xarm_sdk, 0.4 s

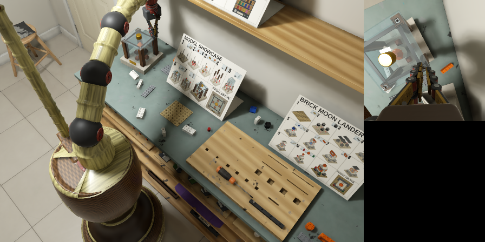R 673 477 188, 0 0 -100, 99 -16 0, 8. Base. Camera -65 -753 1298, 35 47 -81, 79 -61 -1
arm.set_servo_cartesian([673.5, 477.1, 187.6, 180.0, 0.0, 80.7])
arm.set_gripper_position(49)
base.move(0.0, 0.0, 0.0)

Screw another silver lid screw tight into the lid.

arm.set_servo_cartesian([669.1, 481.5, 186.6, 180.2, 0.1, 23.7])
arm.set_gripper_position(0)
base.move(0.0, 0.1, 0.0)
